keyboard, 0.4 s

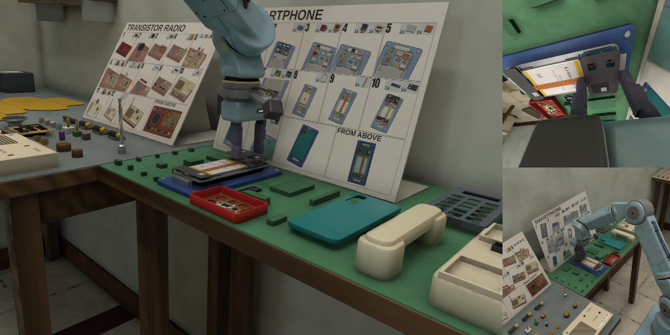R -13 177 712, 0 100 0, 70 0 72, 44. Camera 222, 1 28 96, 100 -4 0

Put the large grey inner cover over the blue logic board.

> f3 x8
